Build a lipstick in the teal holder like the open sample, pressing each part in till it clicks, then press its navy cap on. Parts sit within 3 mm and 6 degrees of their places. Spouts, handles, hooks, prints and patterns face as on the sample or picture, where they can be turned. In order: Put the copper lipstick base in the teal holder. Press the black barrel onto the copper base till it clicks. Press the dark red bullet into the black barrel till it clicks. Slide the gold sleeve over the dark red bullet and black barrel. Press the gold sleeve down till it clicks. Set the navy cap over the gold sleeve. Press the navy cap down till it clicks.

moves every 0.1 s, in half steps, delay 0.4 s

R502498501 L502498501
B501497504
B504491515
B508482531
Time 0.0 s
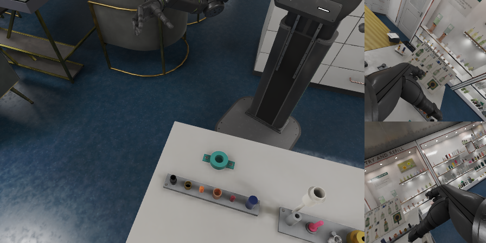C555 R479606408543519412416472453080t513490603i518589604m503590605r489590602l476588586e530639501 L572557317410532472461465585080t513510603i518411604m503411605r489410602l476412586e676541347

B512474546
B516467557
B518462565
B520459571
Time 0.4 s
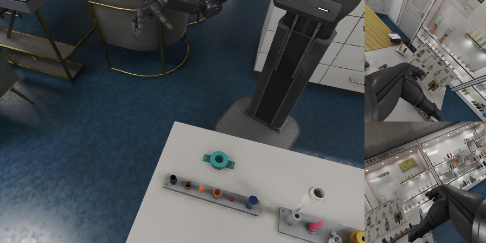C555 R479605404546519413418472450080t513490603i518589604m503590605r489590602l476588586e527639500 L574557316410532469459464584080t513510603i518411604m503411605r489410602l476412586e676541348

B520459573
B520460571
L503500502 B518464564
R503498502 B515469555
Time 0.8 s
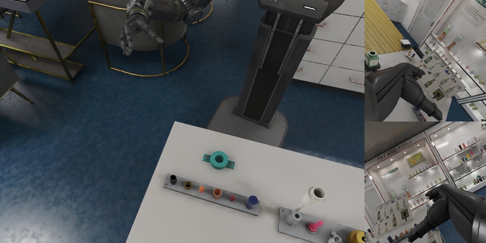C555 R473606385561519423428472437080t513490603i518589604m503590605r489590602l476588586e507639488 L583557315417532454444465575080t513510603i518411604m503411605r489410602l476412586e678541362

B511475543
B508483529
B504492514
hold
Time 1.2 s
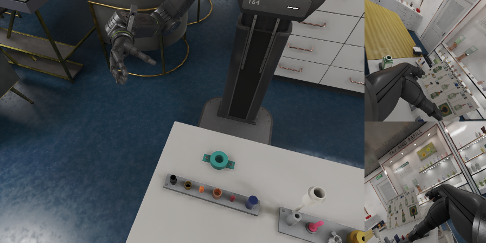C555 R472606361575519437442472423080t513490603i518589604m503590605r489590602l476588586e483639469 L593557315428532438430465563080t513510603i518411604m503411605r489410602l476412586e678541381

hold
hold
hold
hold
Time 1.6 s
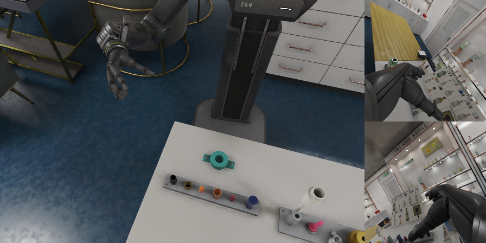C555 R473606352579519442448472419080t513490603i518589604m503590605r489590602l476588586e474639459 L597557315433532433426465557080t513510603i518411604m503411605r489410602l476412586e676541390

hold
Ri499500500m500489500r500496501
Ri497500500m500467492r500476499l501487505
Ri496500500m501452473r501449481l504461502
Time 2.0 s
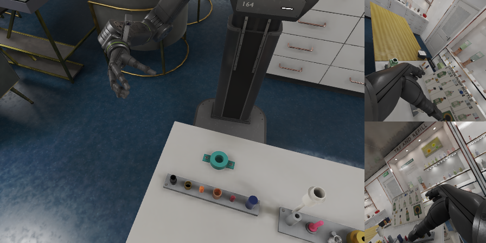C555 R473606353579519442448472419080t513490603i518589604m503590605r489590602l476588586e475639459 L597557315433532433426465557080t513510603i518411604m503411605r489410602l476412586e676541390

Ri496500500m502460461r502450459l506447481
Rm502480466r503471456l505460461
Rr502493471l503483465
hold
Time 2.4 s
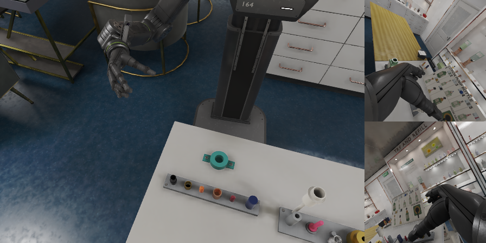C555 R473606353579519442448472419075t513490603i516589604m503567602r489574603l477580589e475639459 L597557315433532433426465557080t513510603i518411604m503411605r489410602l476412586e676541390

Rl500502495
R504500498500498503500t500504501i500496501r500500499l500501497
R514508488506490509500t500510501i500490501
R527516473511484515500t500512501i500488501
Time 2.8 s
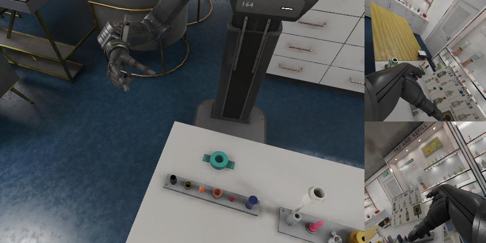C555 R473606353579519442448472419060t513490603i513588604m505537563r492534557l482532554e475639459 L597557315433532433426465557080t513510603i518411604m503411605r489410602l476412586e676541390

R544530453515480521500t500513500i500491499
R560542437516478522500t500512500i500492499
R571550426516478522500t500512500i500490500
R577554420515478523500t500502500i500498500
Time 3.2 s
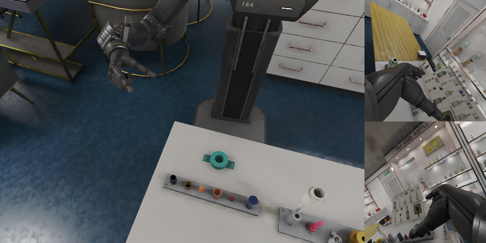C555 R474606351580522445451472417049t513496605i513580606m505537563r492534556l482533551e474638458 L597557315433532433426465557080t513510603i518411604m503411605r489410602l476412586e676541390

R581556418515478523500t500506500i500494500m500500499r500500499l501500499
R581556418515478523500t500501500i500497500r499500500
R581558418515478523500t500503500i500495500
R583558417515478523500t500504500i500496500r500500501
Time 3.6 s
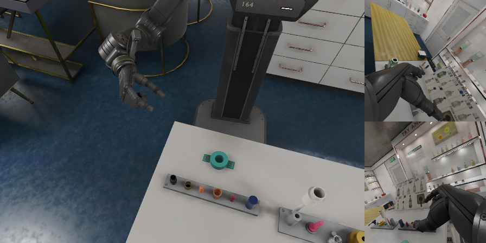C555 R484614341583536458465475410029t513511605i513568605m506537563r492534555l482533550e469636449 L597558315433532433426465557080t513510603i518411604m503411605r489410602l476412586e676541390

R584558418515478523500t500504500
R584558418515480523500t500502500i500497500
R583558419515480523500t500506499i500492499m500500499r500500499
R579558421515478523500t500501500i500499500m500500501r500500499l500500501
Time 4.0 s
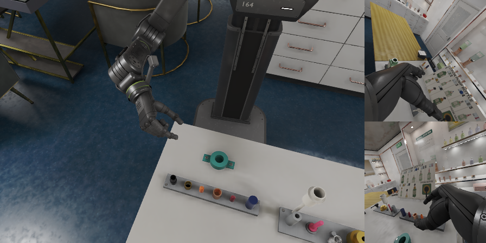C555 R497624327582550473480480404025t513513605i513564605m506537562r491534555l482533550e469634434 L597557315433532433426465557080t513510603i518411604m503411605r489410602l476412586e676541390

R570552430515478523500i500502500r500501500
R559544442515478523500r500500501
R544534456515478523500
R530524472514482522500
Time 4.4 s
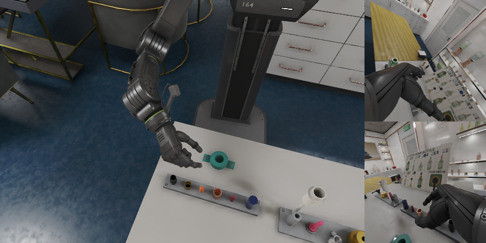C555 R510635314578561488495487401017t513518604i513558605m506537561r492534555l482533550e475631417 L597558315433532433426465557080t513510603i518411604m503411605r489410602l476412586e676541390

R515512486509488514500
Rr500500499
R502500501500498503500
hold
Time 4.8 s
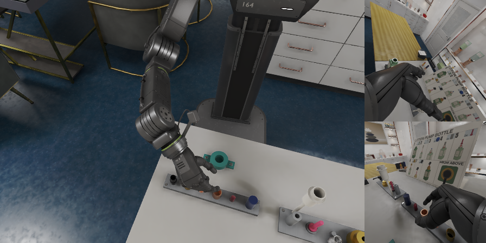C555 R519643304570571504509497400019t513517605i513562605m506537563r492534556l482533550e483624401 L597558315433532433426465557080t513510603i518411604m503411605r489410602l476412586e676541390

hold
hold
hold
hold
hold
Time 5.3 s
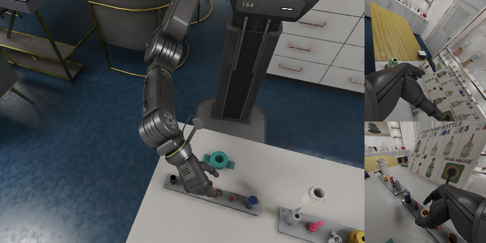C555 R521644303566574509513500401020t513517605i513562605m506537563r492534555l482533550e485620397 L597557315433532433426465557080t513510603i518411604m503411605r489410602l476412586e676541390

R499496504
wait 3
R499506494
R499514484
R498524482
R499530484
R499532492
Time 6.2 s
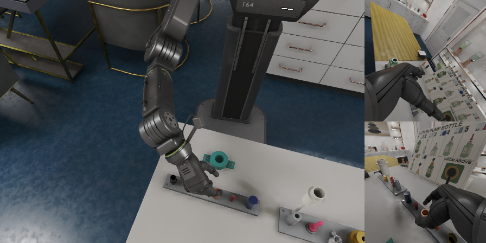C555 R521644303566574508513500401020t513517605i513562605m506537563r492534555l482533550e485621397 L597558315433532433426465557080t513510603i518411604m503411605r489410602l476412586e676541390

R498528499t500503500i500497500
R499520502t500506500i500495500
R500512503
R500506503t500505500i500495500
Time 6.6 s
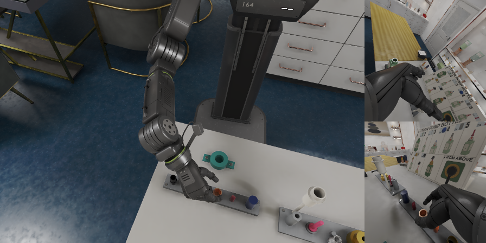C555 R520647300566574509513500401020t513517605i513562605m506537563r492534555l482533550e487619394 L597558315433532433426465557080t513510603i518411604m503411605r489410602l476412586e676541390

Rt500502499i500497499m500500499l500500499
Rt500507498i500493498m500500498r500500498l500500498
Rt500507498i501493498m500500497
Rr500500497l501500498
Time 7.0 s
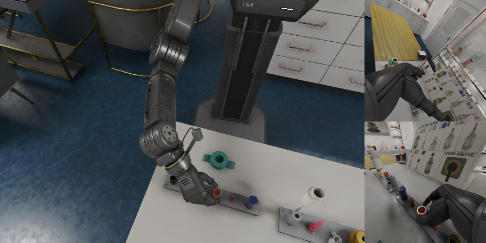C555 R520651300566574509513500401013t513521605i513558605m506537563r492534555l482533550e489619394 L597558315433532433426465557080t513510603i518411604m503411605r489410602l476412586e676541390

Rm500500497l501500498
Rr500500498
Rm500500497r500500498l500500498
R499492502r500500498l500500498
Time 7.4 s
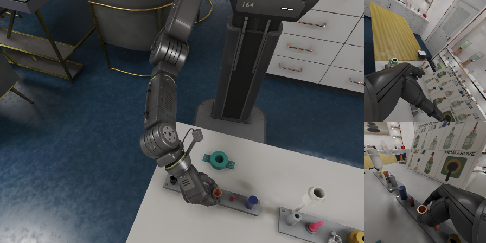C555 R520652300566574509513500401009t513524604i513555605m506537561r492534554l482533549e489619394 L597558315433532433426465557080t513510603i518411604m503411605r489410602l476412586e676541390

R499480502
R500472517m500500497r500501498l500501498
R504472542
R509478573
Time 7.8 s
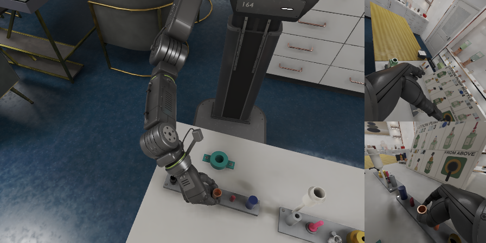C555 R520652300566574509513500401009t513524604i513554605m506537557r492533551l482533546e489619394 L597558315433532433426465557080t513510603i518411604m503411605r489410602l476412586e676541390

R512480595
R514484604t501506499m500501500r499501499
R513488598
R511494580
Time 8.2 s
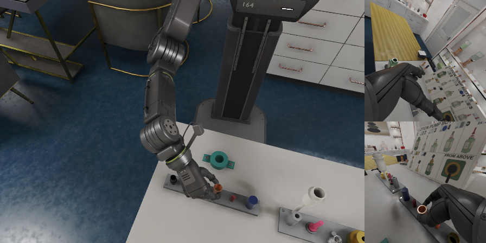C555 R521648303566575508513500401009t513524604i513554605m506537554r492534549l482534544e487621396 L598558315433532433426465557080t513510603i518411604m503411605r489410602l476412586e676541390

R509502559
R506504536
R503504520
hold
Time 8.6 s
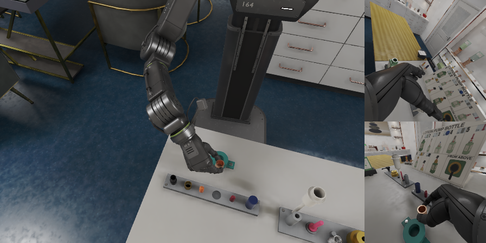C555 R523646319566575508512499401009t513524604i513554605m506538554r491535548l482534544e479629409 L597557315433532433426465557080t513510603i518411604m503411605r489410602l476412586e676541390

R499500504
hold
hold
hold
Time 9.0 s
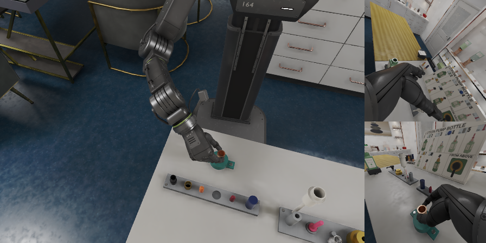C555 R524646325566575508513500401009t513524604i513554605m506538554r491535548l482534544e477631416 L597558315433532433426465557080t513510603i518411604m503411605r489410602l476412586e676541390

hold
R500500503
R499504504
R499508504
R498510503
R499512502
R499512502
R500512503
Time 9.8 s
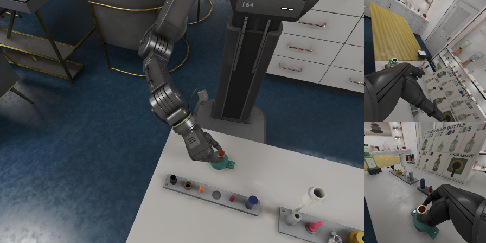C555 R524647325566574508513500401009t513524604i513555605m506538554r491535548l482534544e477631416 L597558315433532433426465557080t513510603i518411604m503411605r489410602l476412586e676541390

R500512503
R500512503
R499514502
R499512502
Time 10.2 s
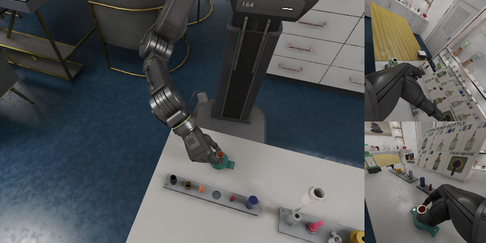C555 R524649325566574509513500401009t513524604i513555605m506538554r491535548l482534544e477632416 L597558315433532433426465557080t513510603i518411604m503411605r489410602l476412586e676541390

hold
hold
hold
Rt501505499i500496499
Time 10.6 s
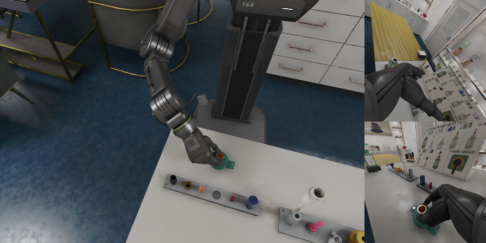C555 R524651325566574508513500401009t513524604i513555605m506538554r491535548l482534544e478633417 L597558315433532433426465557080t513510603i518411604m503411605r489410602l476412586e676541390

Rt500502500i500499500
Rt500499500i500501500
Ri500501500
Rt500498500i500502500
Rt500497500i500502500
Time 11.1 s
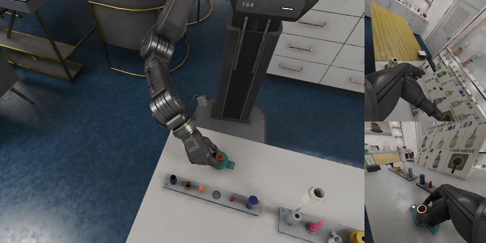C555 R524652325566574508513500401009t514524604i513555605m506538554r491535548l482534544e478633417 L597557315433532433426465557080t513510603i518411604m503411605r489410602l476412586e676541390

Rt500496500i500503500
Rt499496500m500500501r500500501l500500501
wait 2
R499496502t500499500
R499486502
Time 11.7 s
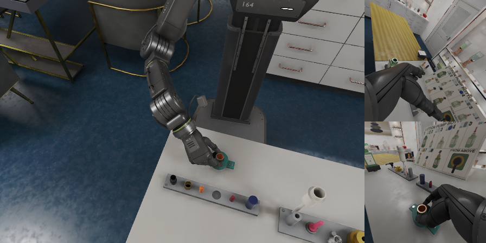C555 R524652325566574509513500401015t514520604i513558605m506538554r491535548l482534544e478633417 L597558315433532433426465557080t513510603i518411604m503411605r489410602l476412586e676541390

R497474500m500499501r500499501
R479470495500506500500i500501500m500499504r500499503l501499502
R456470486500514500500t499503500i499499500m500499507r500499506l501498505
R430470474500524500500t500504500i500498500
R413468467499532502500t500508499i501494499m500500501r500500502l500500501
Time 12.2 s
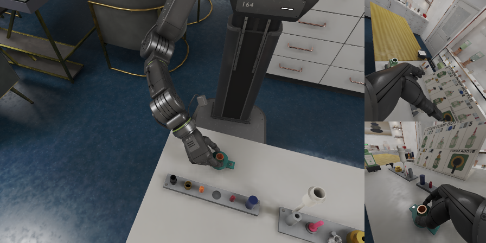C555 R524651325566574509513500401018t513518604i513559605m506538555r491535549l482534545e478633417 L597558315433532433426465557080t513510603i518411604m503411605r489410602l476412586e676541390

R401466463500538503500t499500500i500501500m499500501r500500501l500500501
R403468464500540503500t500504499i500497499
R410472467500540503500t500497501i499502501
R426480473500540503500m500500501
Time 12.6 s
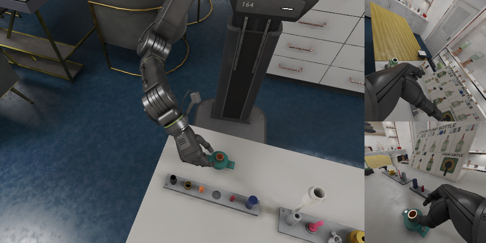C555 R517646322567574503504500400014t513521604i513558605m506536562r491534555l482532550e475631416 L597558315433532433426465557080t513510603i518411604m503411605r489410602l476412586e676541390

R442488481499540504500
R461496489499538504500t500499500
R479498495499528502500
R491500499
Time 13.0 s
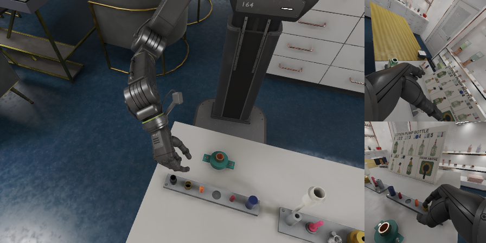C555 R501641316565575489482501402011t513523604i513557605m505536562r492534555l482532550e472628416 L597558315433532433426465557080t513510603i518411604m503411605r489410602l476412586e676541390

R497500500
hold
hold
hold
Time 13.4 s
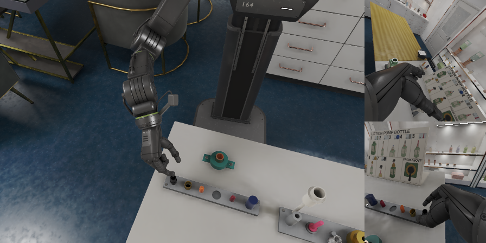C555 R494640313560576476463500407014t513521605i513559605m505536562r492534555l482532550e471628418 L597557315433532433426465557080t513510603i518411604m503411605r489410602l476412586e676541390

hold
hold
hold
R502500501
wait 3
R496510492
R492520484500500503500
R491530481
R493534483
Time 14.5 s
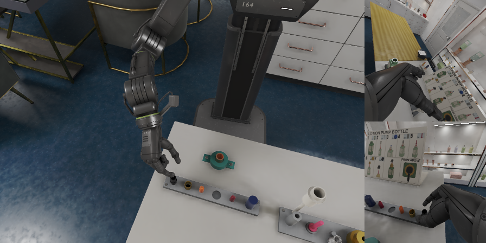C555 R494641313560576475462500408014t513521605i513559605m505536562r492534555l482532550e471628418 L597558315433532433426465557080t513510603i518411604m503411605r489410602l476412586e676541390

R497532490
R498528496t500503500i500497500
R499520502t500505500i500495500
R500512503t500505500i500494500
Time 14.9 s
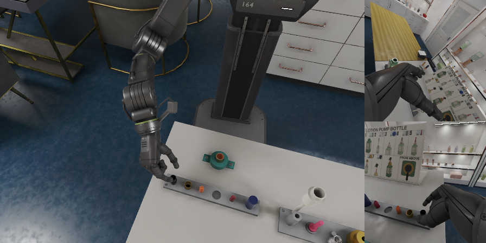C555 R493644310559577476462500407014t513521605i513559605m505536562r492534555l482532550e472628416 L597558315433532433426465557080t513510603i518411604m503411605r489410602l476412586e676541390

R500506503t500505500i501494500
Rt500503499i500496499
Rt500508498i501492498m500500498r500501498l500501498
Rm500500497r500500497l501500498
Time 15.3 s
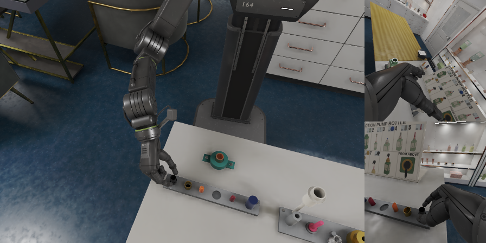C555 R492649309559577476462500408009t513524605i513555606m505536562r492534555l482532550e474629416 L597557315433532433426465557080t513510603i518411604m503411605r489410602l476412586e676541390

Rl501500498
Rm500500497r500500498l501500498
Rr500500498
Rt501507498m500500497r500500498l500500498
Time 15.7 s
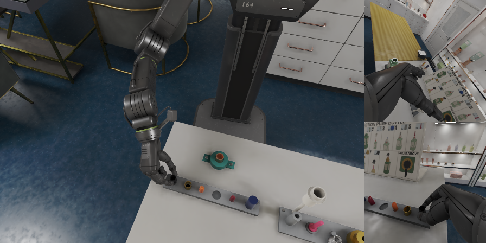C555 R492650309559577476462500408004t513527604i513551605m505536562r492534554l482533549e474629416 L597557315433532433426465557080t513510603i518411604m503411605r489410602l476412586e676541390

R499492502r500500498l500500498
R499480502
R513470509i501493498m500500498r500501498l500501499
R536470521
R563474536
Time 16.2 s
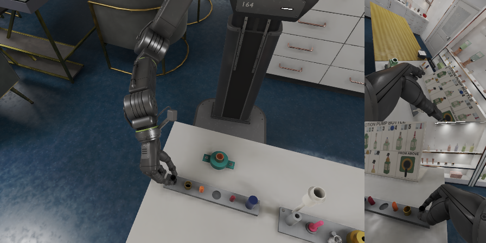C555 R492650309559577476462500408003t513528604i513551605m505537557r492534551l482533546e474629416 L597558315433532433426465557080t513510603i518411604m503411605r489410602l476412586e676541390

R585476547m500501498r500501499l500501499
R597474553
R603474555
R597478553
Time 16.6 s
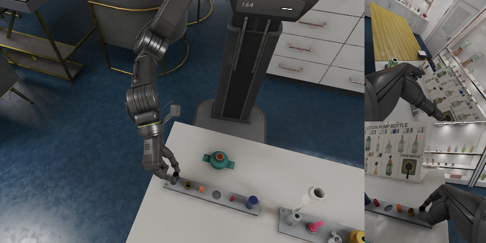C555 R496646311559577476462500408003t513528604i513551605m505537555r492534549l482534545e473629416 L597558315433532433426465557080t513510603i518411604m503411605r489410602l476412586e676541390

R586484548
R568490539
R551496529
R533502519
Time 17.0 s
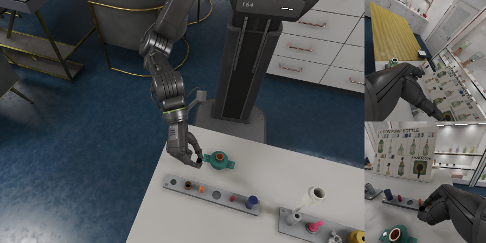C555 R511642319559577475462500408004t513528604i513551605m505538554r492535548l482535544e477634420 L597557315433532433426465557080t513510603i518411604m503411605r489410602l476412586e676541390

hold
hold
hold
hold
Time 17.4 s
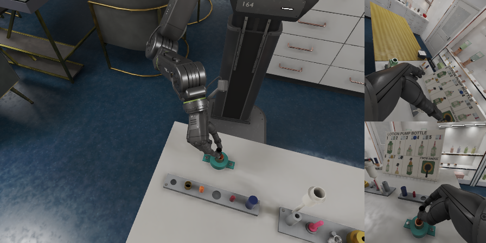C555 R523640325559577475462500408004t513528604i513551605m505538554r492535548l482535544e481637422 L597558315433532433426465557080t513510603i518411604m503411605r489410602l476412586e676541390

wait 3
R499500504
R499502504
R499506504
R498510503
R499512502
R499512502
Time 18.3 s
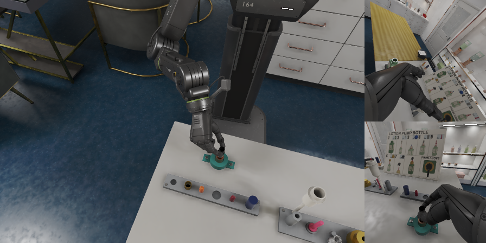C555 R524641325559577476462500408004t513528604i513551605m505538554r492535548l482535544e482638423 L597558315433532433426465557080t513510603i518411604m503411605r489410602l476412586e676541390

R500510503
R500510503
R500508503
hold
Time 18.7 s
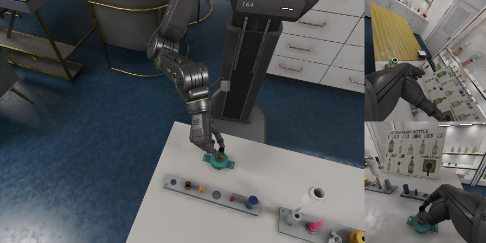C555 R524642325559577476462500408004t513528604i513551605m505538554r492535548l482535544e482638424 L597558315433532433426465557080t513510603i518411604m503411605r489410602l476412586e676541390

hold
R499500502
hold
hold
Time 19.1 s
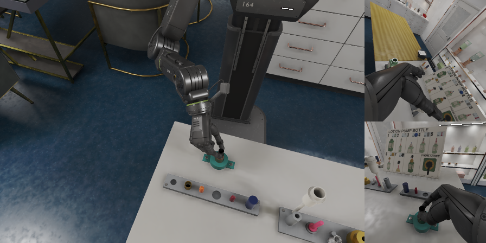C555 R524644326559577476462500408004t513528604i513551605m505538554r492535548l482535544e482639424 L597558315433532433426465557080t513510603i518411604m503411605r489410602l476412586e676541390

R499500502t501513496i502486495m500500501
R499504502t502522491i504478490
R500508503t503527488i505474487
R500512503m500500499r500501499l500500499
R500512503
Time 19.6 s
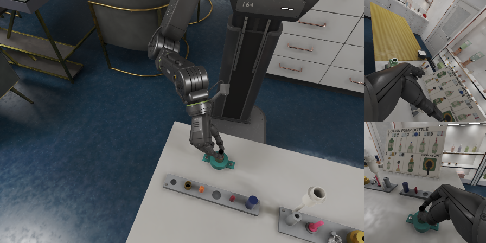C555 R524645325559577476462500408004t513528604i513551605m505538554r492535548l482535544e482639424 L597558315433532433426465557080t513510603i518411604m503411605r489410602l476412586e676541390

R499512502t504525489
R499512502t504524490i504476489m500500499
R499512502t504522491i503478490
R499514502t504521491i503479490
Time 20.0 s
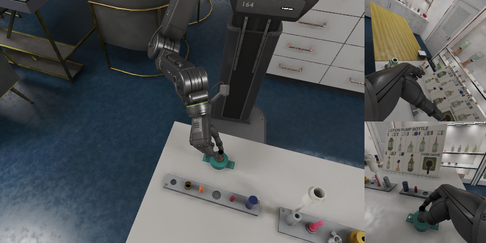C555 R524646325559577476462500408002t512529604i514550605m505538554r492535548l482535544e483639425 L597558315433532433426465557080t513510603i518411604m503411605r489410602l476412586e676541390

R499516502t503520492i503481491
R500518503t502519493i502482492
R500520503i502481492
R502522501t500521491i500479490
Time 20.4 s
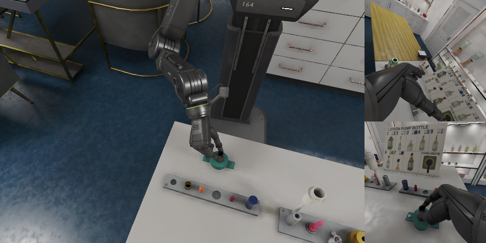C555 R524648325559577476462500408002t513529604i514550605m505538553r492536547l482535543e483640426 L598557315433532433426465557080t513510603i518411604m503411605r489410602l476412586e676541390

R500522500t500522491i496477489
R500526500t500523490
R499530502t500524489i503475488
R499532502i504476488
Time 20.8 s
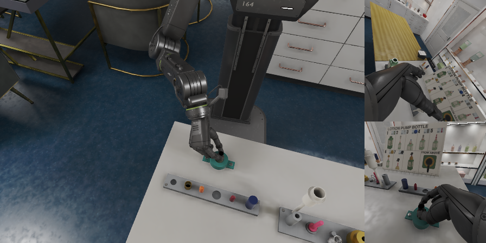C555 R524649326559577475462500408001t516529604i522549605m505538553r492536547l482535543e483640426 L597557316433532433426465557080t513510603i518411604m503411605r489410602l476412586e676541390

hold
hold
Rt499525489i504475488
R498502499503500500500t499526488i504474487
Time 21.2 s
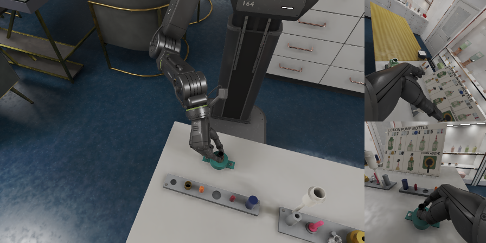C555 R524649325559576474462498407002t517529604i514550605m505538553r492536547l482535543e483640426 L598557316433532433426465557080t513510603i518411604m503411605r489410602l476412586e676541389

hold
hold
hold
hold
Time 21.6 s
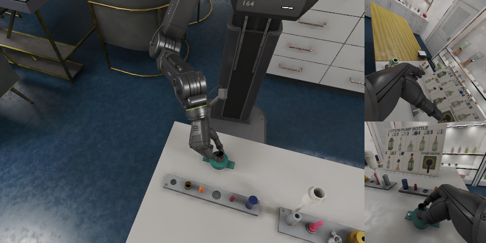C555 R524649326559576474462498407002t518529604i514550605m505538553r492536547l482535543e483640427 L598557316433532433426465557080t513510603i518411604m503411605r489410602l476412586e676541389

hold
R502502504504500501500t499514495i502486495 L499500502
R502498504t501500500i500499500
Rt500499500i500501500
